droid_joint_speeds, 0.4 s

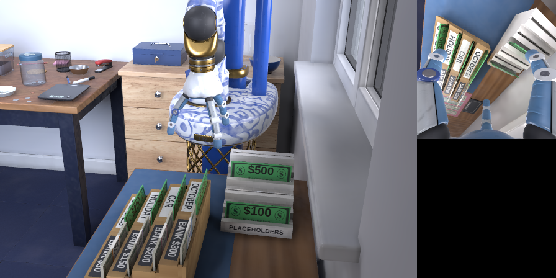R joints -19 20 -6 105 6 55 -88, 482 117 237, -1 5 -100, -13 99 5, 142, tips 0 -82 146, 70 41 146, -70 41 146. Torso joints 528. Base. Camera 1454 405 650, -88 -25 -39, -28 96 1

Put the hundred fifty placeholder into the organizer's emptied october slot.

done
